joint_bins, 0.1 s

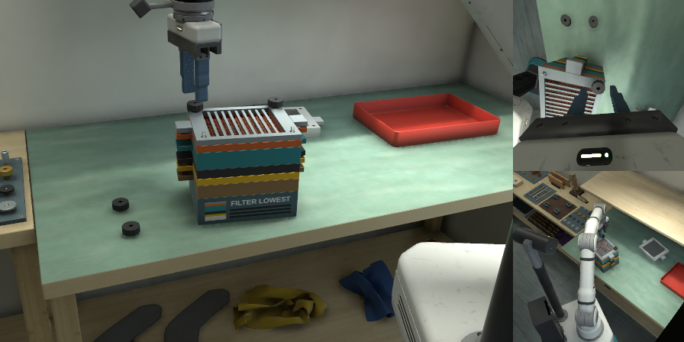R joints -59 36 74 0 70 117, 382 535 994, 0 0 -100, 85 53 0, 42. Torso joints 435. Camera -539 426 1302, 90 0 -45, 1 -100 3

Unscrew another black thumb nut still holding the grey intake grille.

128 128 128 128 128 128 98 128
